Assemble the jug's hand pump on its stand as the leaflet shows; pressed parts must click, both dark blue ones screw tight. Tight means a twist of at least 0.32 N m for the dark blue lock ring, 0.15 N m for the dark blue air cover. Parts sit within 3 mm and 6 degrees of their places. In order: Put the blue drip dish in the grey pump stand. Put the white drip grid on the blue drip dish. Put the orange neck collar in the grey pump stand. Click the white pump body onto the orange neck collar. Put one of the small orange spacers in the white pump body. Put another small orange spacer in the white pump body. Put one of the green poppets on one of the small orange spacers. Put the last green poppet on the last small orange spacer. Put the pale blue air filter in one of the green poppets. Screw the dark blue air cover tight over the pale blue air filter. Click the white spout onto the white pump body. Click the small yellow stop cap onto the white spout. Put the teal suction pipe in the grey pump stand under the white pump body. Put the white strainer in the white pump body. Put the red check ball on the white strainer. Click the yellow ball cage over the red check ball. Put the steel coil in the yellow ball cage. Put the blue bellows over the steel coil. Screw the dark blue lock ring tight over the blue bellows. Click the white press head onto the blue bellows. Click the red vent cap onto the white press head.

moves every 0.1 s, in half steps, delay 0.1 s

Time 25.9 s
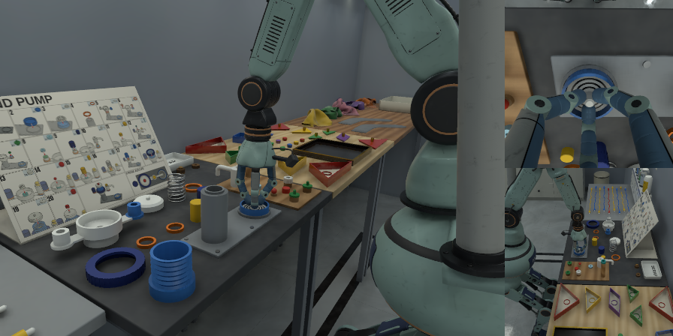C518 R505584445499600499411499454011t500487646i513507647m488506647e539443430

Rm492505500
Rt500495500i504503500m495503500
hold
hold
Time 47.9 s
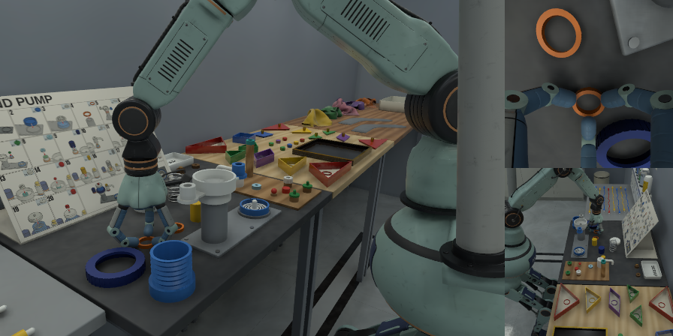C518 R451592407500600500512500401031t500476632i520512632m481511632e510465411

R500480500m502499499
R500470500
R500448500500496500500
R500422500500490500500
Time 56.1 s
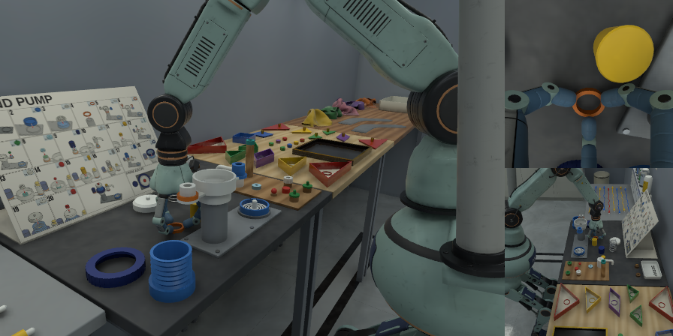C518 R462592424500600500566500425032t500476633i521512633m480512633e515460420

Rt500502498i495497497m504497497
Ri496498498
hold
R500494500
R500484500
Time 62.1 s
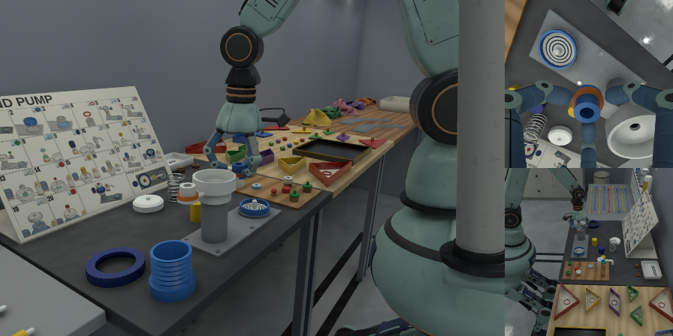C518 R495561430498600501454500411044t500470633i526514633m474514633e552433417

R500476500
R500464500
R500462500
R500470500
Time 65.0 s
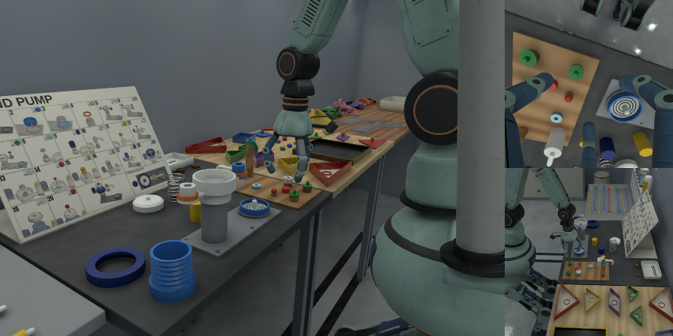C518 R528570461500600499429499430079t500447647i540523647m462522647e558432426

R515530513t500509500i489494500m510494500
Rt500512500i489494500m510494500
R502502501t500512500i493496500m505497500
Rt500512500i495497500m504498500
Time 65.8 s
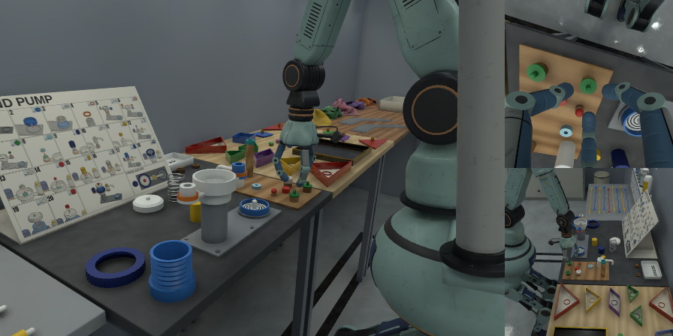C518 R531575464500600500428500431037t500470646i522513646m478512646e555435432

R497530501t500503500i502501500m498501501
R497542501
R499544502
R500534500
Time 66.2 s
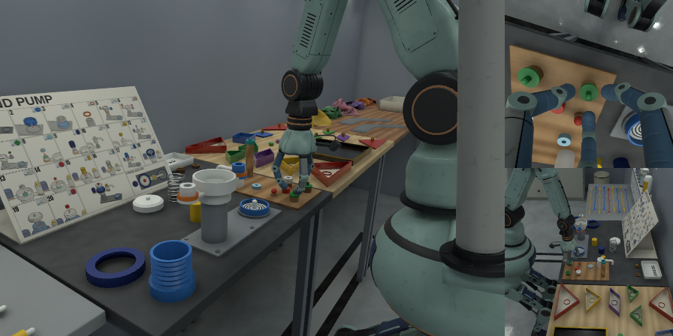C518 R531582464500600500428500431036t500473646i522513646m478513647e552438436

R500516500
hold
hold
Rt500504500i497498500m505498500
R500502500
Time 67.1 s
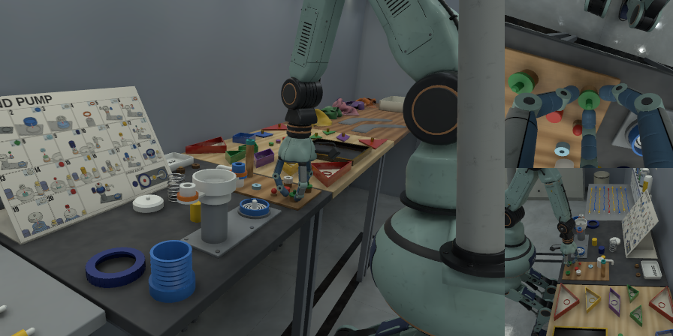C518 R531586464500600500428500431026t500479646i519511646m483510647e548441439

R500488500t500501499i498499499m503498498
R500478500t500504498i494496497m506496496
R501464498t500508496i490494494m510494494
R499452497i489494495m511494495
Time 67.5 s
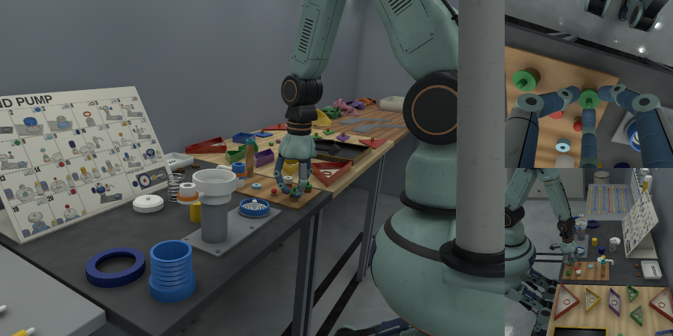C518 R531583464500600500428500431023t500480646i518510646m484509646e550440437

R496430494500504500500i490495495
R488410486500508500500t500508497
R473406468500510500500
R456414450498512499500m509494495
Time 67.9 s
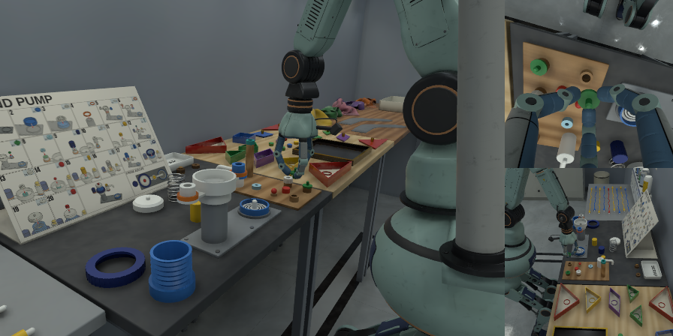C518 R529567462500600501426500433022t500480646i517510646m485509646e560432425

R440434432498512499500
R433458421498512499500
R425470414498514499500
R424480410497514501500
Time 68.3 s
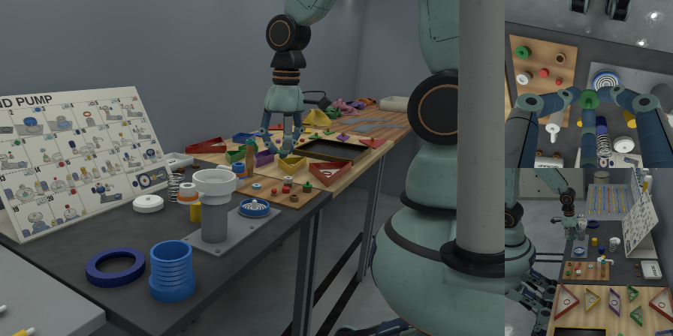C518 R518552448500600501420501440022t500480646i517510646m485508646e569428415

R422484409499514502500
R422486411499514502500
R422486409497514501500
R422486409497514501500
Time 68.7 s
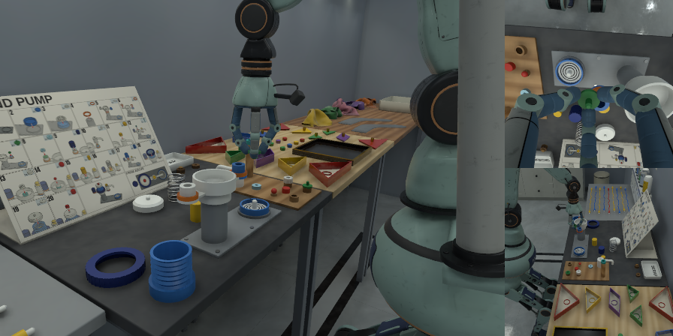C518 R501548429500600502414501449022t500480646i517510646m485508646e565428414

R421486407497514501500i491494496
R422488409497512501500
R427494415497510501500
R435502424498508499500
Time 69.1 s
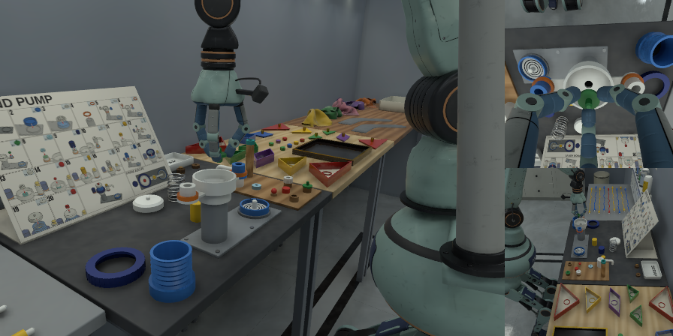C518 R484544409500600501409501459022t500480646i517510646m485508646e555431412

R455516445
R480528472
R492520491
hold
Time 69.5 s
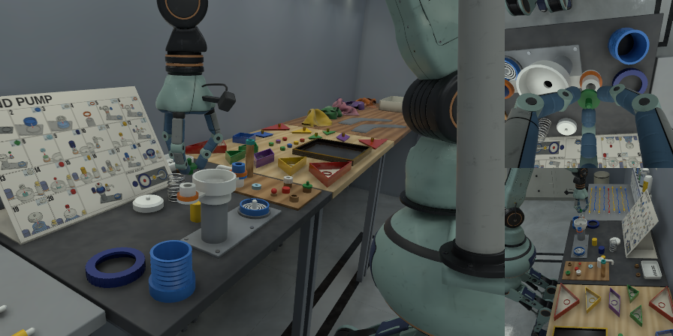C518 R475547397501600501408501462022t500480646i517510646m485508646e545435409

hold
R500500500499500502500
hold
hold
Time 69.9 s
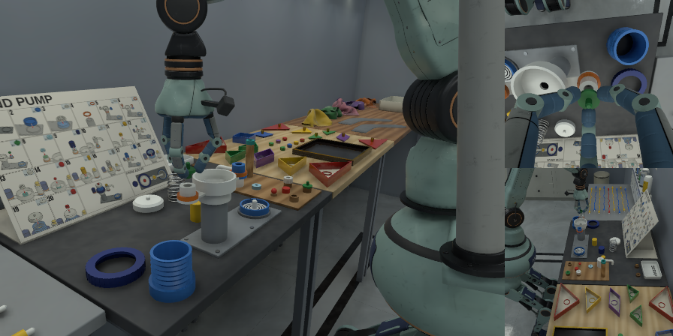C518 R474548397500600500408500462022t500480646i517510646m485508646e545435409

R499510502497500495500
R499522504496500492500
R497522503499500496500
R498518499501500498500
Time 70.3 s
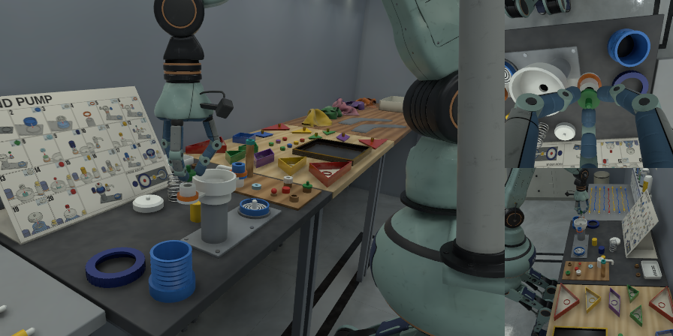C518 R474551397503600499408503462022t500480646i517510646m485508646e541437409

R501516498
R500518500
R500512500
hold
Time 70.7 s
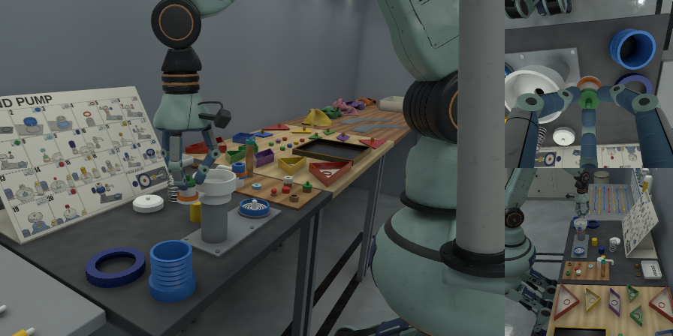C518 R474554397504600499408503462022t500480646i517510646m485508646e540438408

Rt500509496i491493495m508496496
hold
Rt500507497i493495496m506496497
Rt500502499i498499499m502498499
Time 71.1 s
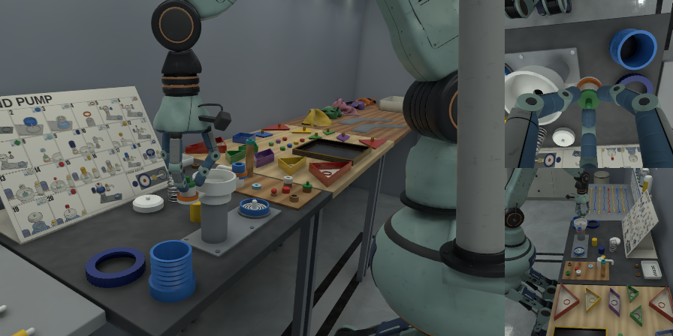C518 R474555397504600499408503462022t500480646i517509646m485508646e539438408

Rt500499500i501501500m499500500
Rt500497500i503502500m497501500
Rt500495500i504502500m496503500
Rt500494500i505503500m493505500
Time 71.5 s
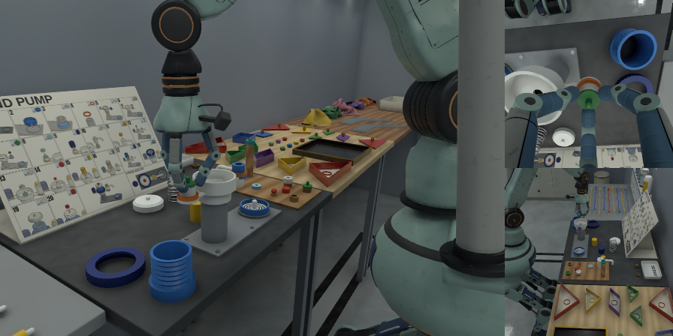C518 R474555397504600499408503462025t500478646i519511646m483509646e539438408

Rt500497500i502502500
hold
R500496500i500500501m499501501
R500480500
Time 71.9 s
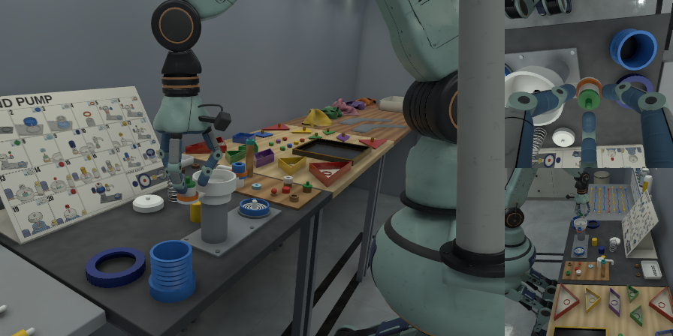C518 R474555397504600499408503462037t500474646i523513646m477513646e539438408

R503464503
R515456518
R530460537500502500500
R553480564500504500500
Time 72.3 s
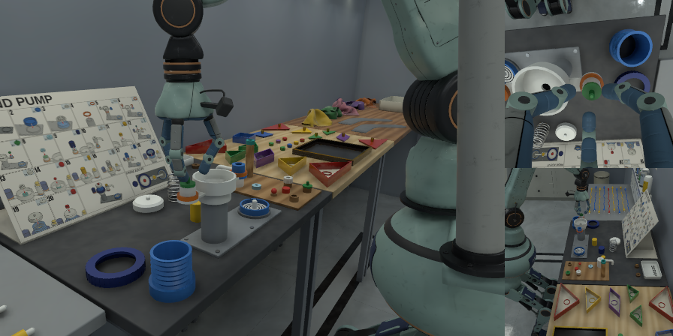C518 R475548399503600499408503462037t500474646i523513647m477514647e544436409

R569500586500506500500
R576512595500508500500
R577518593502510501500
R577520593502512501500
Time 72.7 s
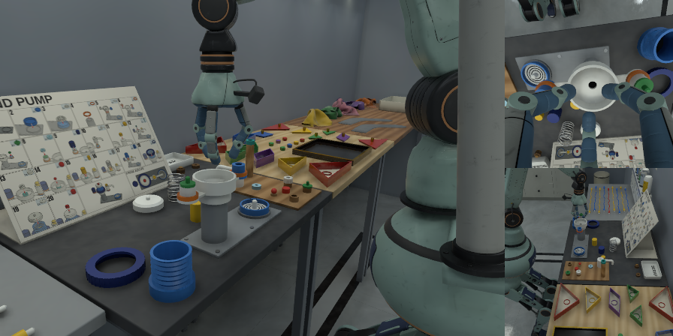C518 R489547416503600498406502466037t500474646i523513647m477514647e556431414

R576520595503510499500
R578522595503510499500
R578522595502510501500
R577520593502510501500
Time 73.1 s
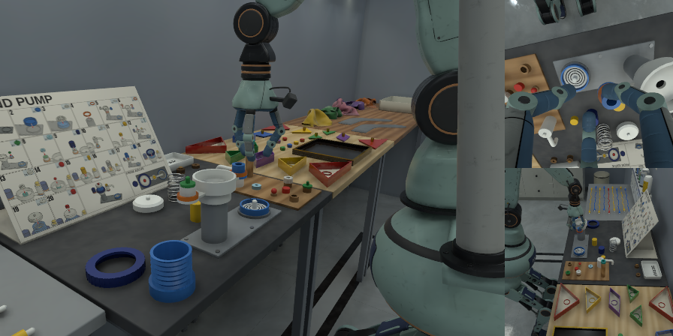C518 R506551436502600498404501474037t500474646i523513647m477514647e564429415

R577522593503510499500
R576522596503510499500
R576524596504510499500
R575528592504510501500
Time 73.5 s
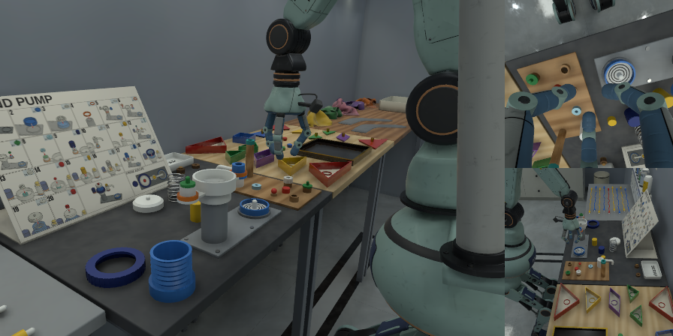C518 R523556457501600498402500481037t500474646i523513647m477514647e566429418

R574538589502510501500
R559556576503508499500
R546572559503506499500
R527566534503504499500
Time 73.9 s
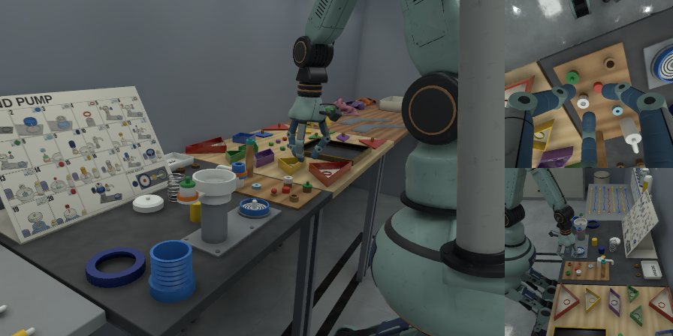C518 R539567478500600499401499489037t500474646i523513647m477514647e561434434

R510550514
R503528503
hold
hold
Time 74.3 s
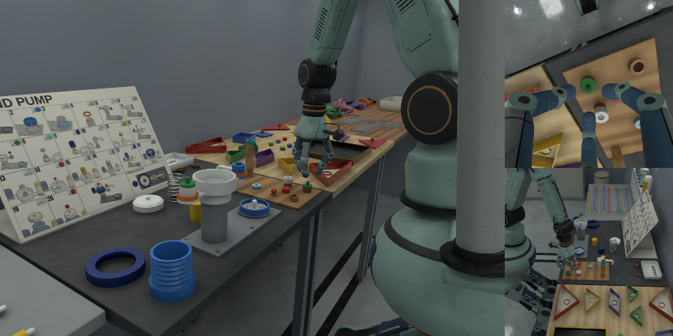C518 R542575481500600500401500490037t500474646i523513647m477514647e558438440

hold
R500520500
R499540502
R499546502
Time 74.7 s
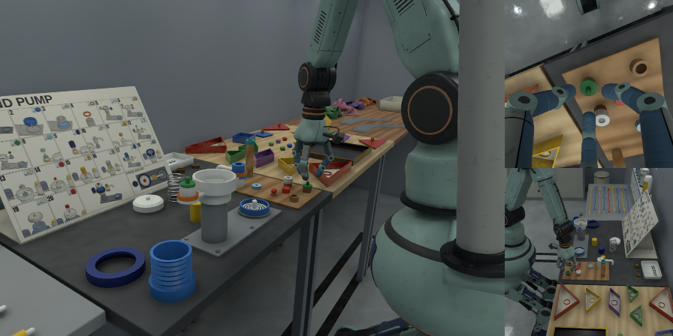C518 R542578481500600500401500490037t500474646i523513647m477514647e557438441

R500540500
R501522498
R500506500
hold
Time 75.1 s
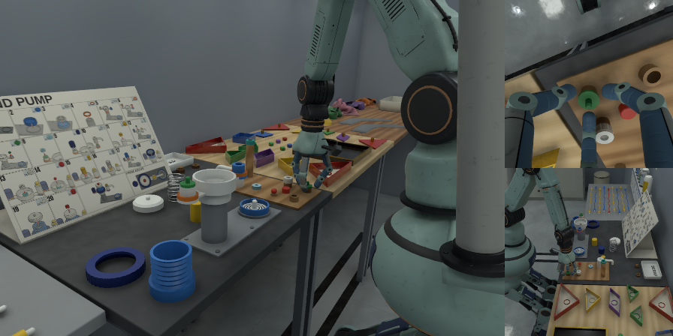C518 R542585481500600500401500490037t500474646i523513647m477514647e554443447

hold
R500502500t500504501i495497500m505497500
hold
R500502500t500505500i495497500m505497500
Rt500506500i495497500m505497500
Rt500506500i495497500m505497500
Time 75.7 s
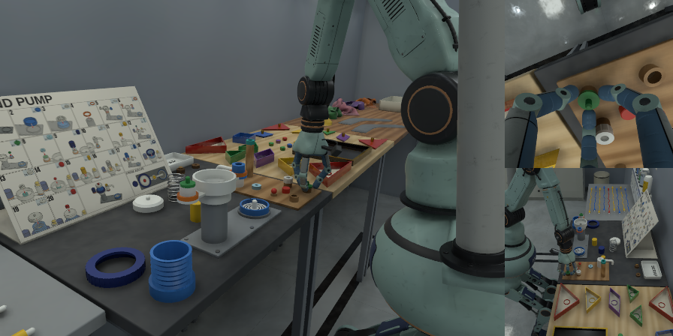C518 R542586481500600500401500490027t500478647i518511647m481511647e553443448

R500498500t500501499i498499499m502499499
R500488500t500504497i494497496m506496496
R501478498t500507496i490494494m510494494
R497468495t500510496i488493494m512493494
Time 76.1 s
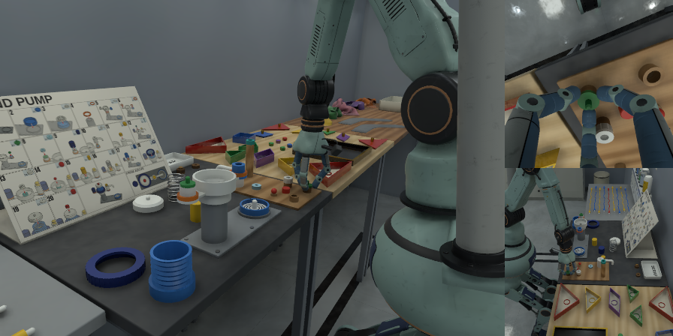C518 R542584481500600500401500490023t500480647i517510647m483510647e554442447

R490458491i489494495
R471450472500496500500
R453442451498490499500
R440442434498484499500
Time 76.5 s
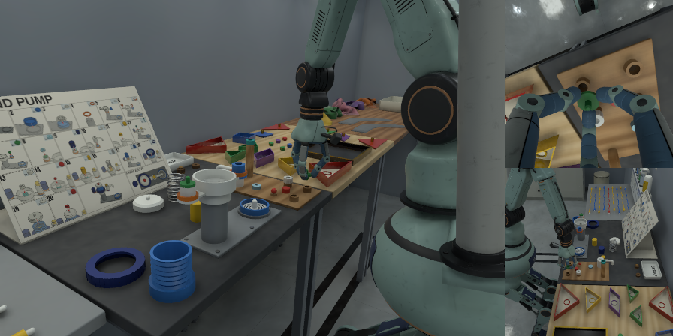C518 R539576478500600501401500489022t500481646i516509646m484510646e557437438

R433446428500482500500
R432448425499482502500
R430450424497482501500
R428450424498482499500
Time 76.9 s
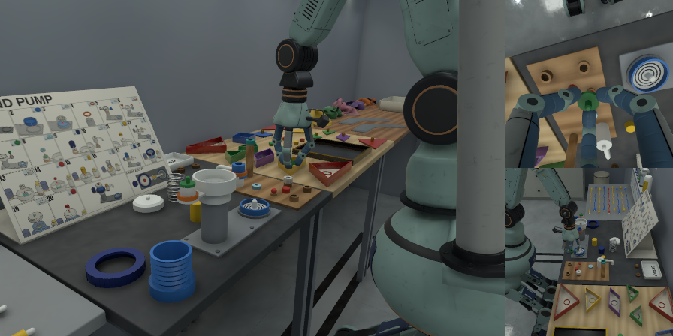C518 R525563462500600501403500476022t500481646i516509646m484510646e561431423

R426450423497480501500
R428452424497480501500
R428452424497482501500
R431460427497484501500
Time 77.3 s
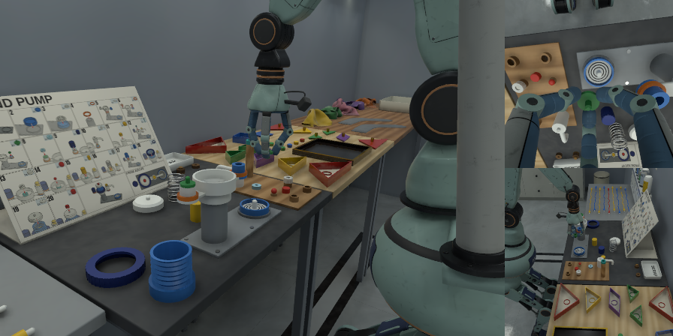C518 R507550443501600501408501461022t500481646i516509646m484510646e565429415

R436472433497488501500
R454496453
R478516478500498500500
R492516491
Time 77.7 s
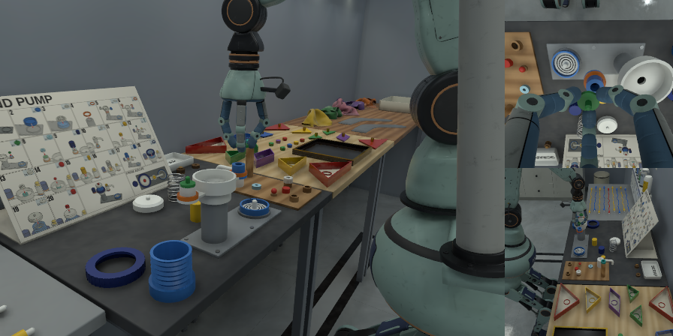C518 R496546431500600500411500455022t500481646i516509646m484510646e562429415

R499506497497498501500
R500500500
hold
R500502500
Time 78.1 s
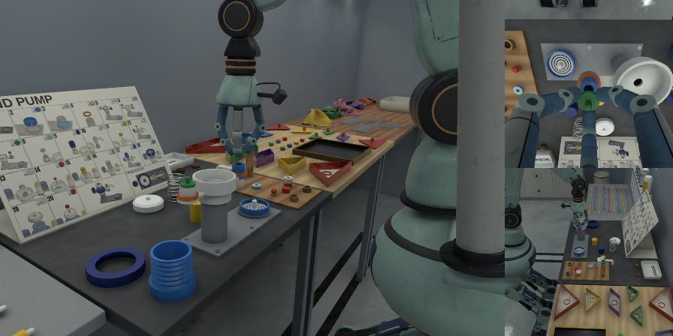C518 R495548430500600500411500454022t500481646i516509646m484510646e561430415

R500512500
R500520500501500498500
R498520499
R498518499
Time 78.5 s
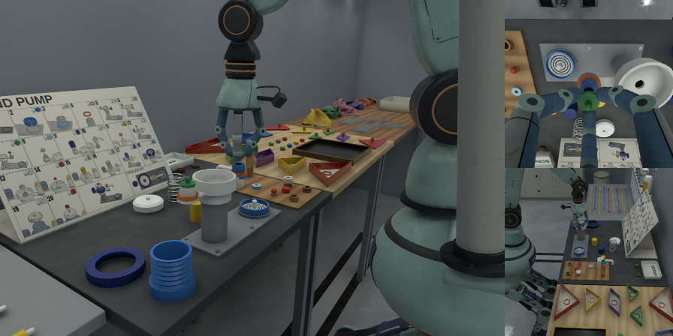C518 R495550430501600500411500454022t500481646i516509646m484510646e559430416

R500518500
R502518501
R500512500
hold
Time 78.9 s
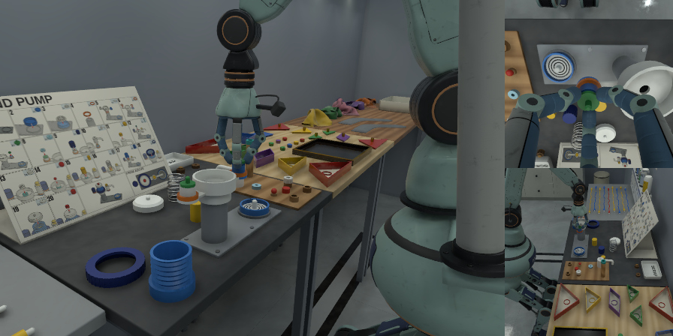C518 R495554430501600500411501454022t500481646i516509646m484510646e556431417

Ri490493495m510492495
hold
Rt500506497i493495496m508494496
Rt500502499i497498499m503498499
Rt500499500i501501500m499501500
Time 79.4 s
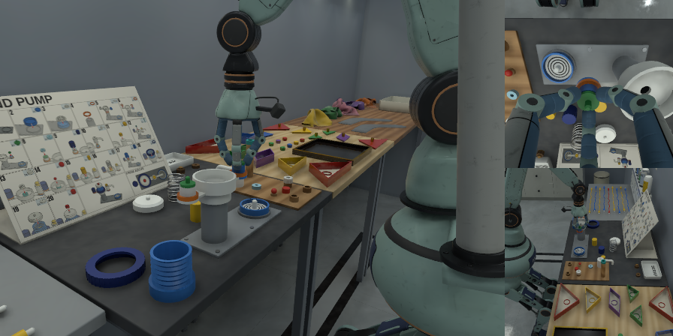C518 R495555430501600500411501454022t500481646i516509646m484509646e556431417

Rt500497500i503502500m497502500
Rt500495500i504503500m496503500
Rt500494500i506504500m494503500
Rt500496500i505503500m496502500
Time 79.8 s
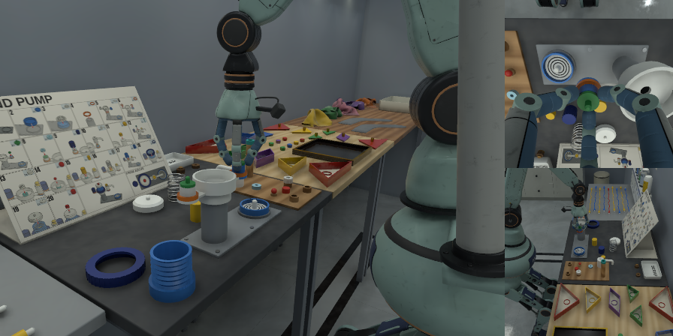C518 R495555430501600500411501454028t500477646i518511646m481511647e556431417

Ri503501500
R500498500
R500482500
R501464503
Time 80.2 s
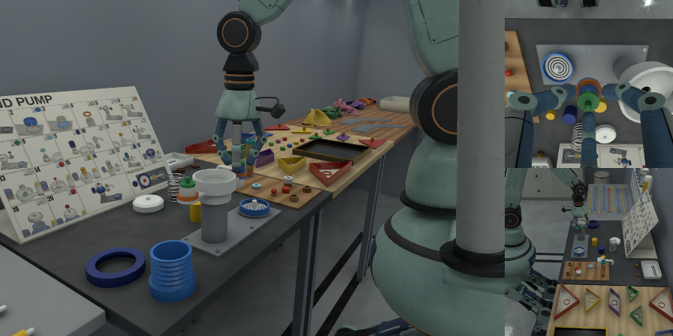C518 R495554430501600500411501454037t500473647i523513646m477513647e557431416

R503450511501502498500
R506448527501504498500
R512480559500512500500
R517516588500522500500
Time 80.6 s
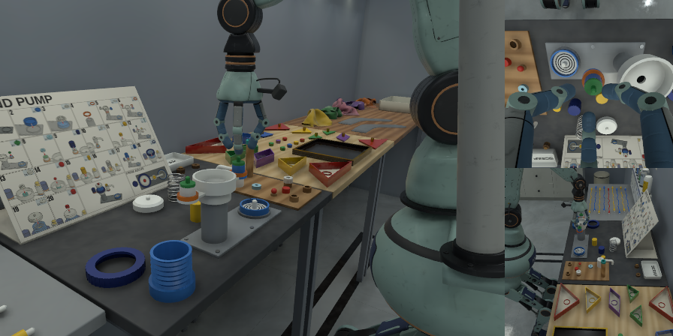C518 R496545433501600500411501455037t500473647i523513646m477513647e562429415

R520542599500526500500
R521554597502528501500
R523560598502530501500
R521560595502528501500
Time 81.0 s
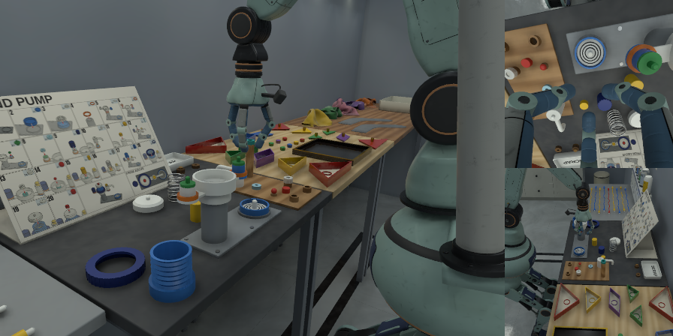C518 R500552454501600500404501472037t500473646i523513646m477513647e556432422

R520564593502528501500
R519568588502528501500
R516574579502526501500
R513576563502520501500
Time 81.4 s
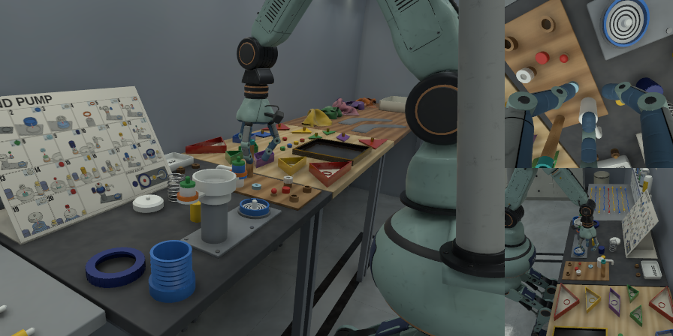C518 R505566474500600499400500494037t500473646i523513646m477513647e548439434

R507562536502512501500
R503544516
R501524504
hold
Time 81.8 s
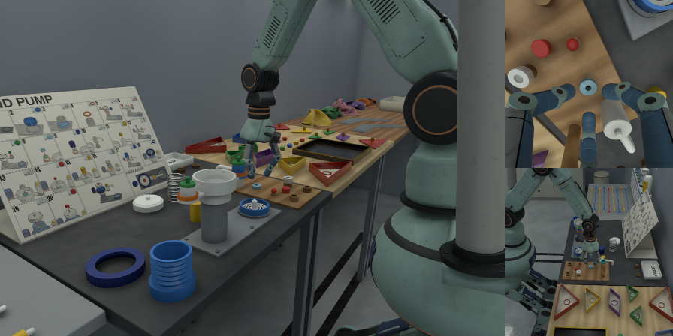C518 R507580484500600499400500504037t500473646i523513646m477513647e542448444

hold
hold
R501510498
R501522498
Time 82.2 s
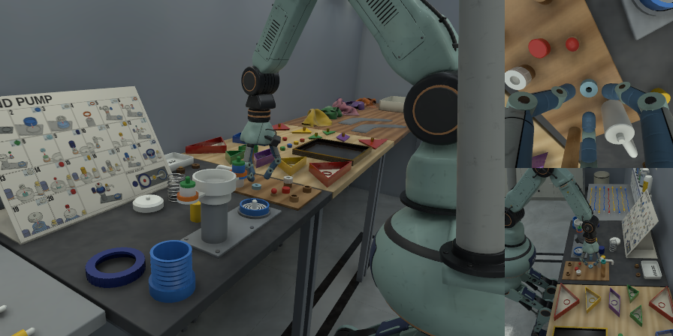C518 R507581484500600500400500504037t500473646i523513646m477513647e541448445

R500524500
R500522500
R500514500
hold
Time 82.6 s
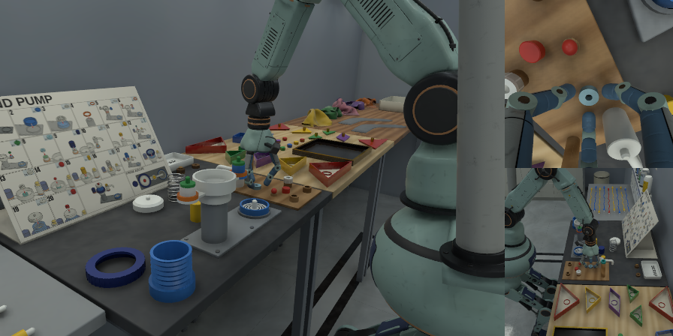C518 R507586484500600500400500503037t500473646i523513646m477513647e539451447

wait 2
Rt500505500i496498500m504498500
hold
Rt500505500i496498500m504497500
Rt500505500i496498500m504497500
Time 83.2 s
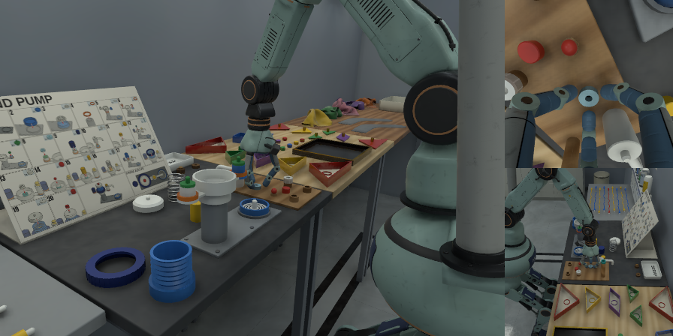C518 R507586484500600500400500503031t500477647i521512646m479512647e539451447

Rt500505500i496498500m504497500
Rt500505500i496498500m504498500
Rt500505500i496498500m505498500
Rt500505500i496497500m505498500
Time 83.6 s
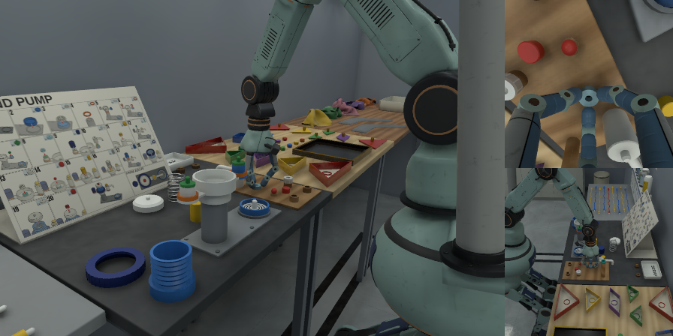C518 R507586484500600500400500503020t500483647i516510647m484509647e539451447

Rt500499500i498499500m501500500
Rt500502498i496498497m504497497
Rt500505497i494496496m507496495
Ri494496497
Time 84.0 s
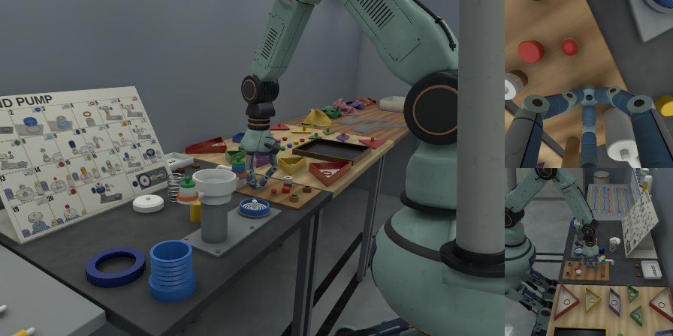C518 R507586484500600500400500503015t500485646i513508646m486508647e539451447

Ri495497498m506497498
Rt500505498i493496497m507496497
R500494500i494496497m506496497
R500480500t500506498i493496496m507496496
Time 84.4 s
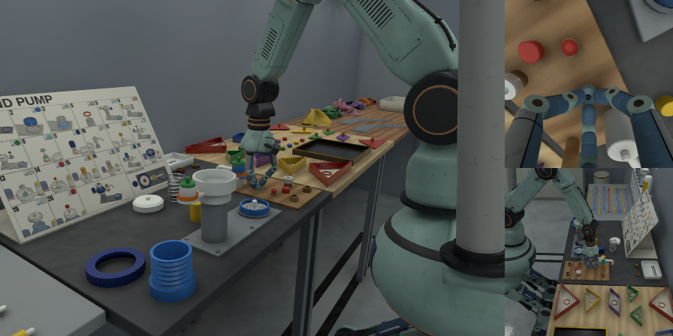C518 R507586484500600500400500503011t500487645i512507646m489507645e539451447

R497458495t500505498i495496497m505497497
R496434488500498500500
R490418472500492500500
R482412452500486500500i494496497
